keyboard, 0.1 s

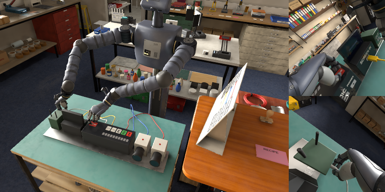R -505 924 1003, 22 96 -16, -92 26 31, 6, tips 15 35 124, 24 56 125, 6 56 125, -10 40 59, -21 40 54. L -279 863 865, -26 94 -23, 70 35 62, 11, tips 16 -36 122, 24 -62 125, 6 -62 126, -10 -40 66, -21 -39 60. Base. Camera 979, 2 60 80, 100 -4 0

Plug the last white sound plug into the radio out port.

R> r1 i2 l1 x6 thumb 0 -2 1 index 0 1 0 middle 0 1 0 ring 0 0 -1 L> z38
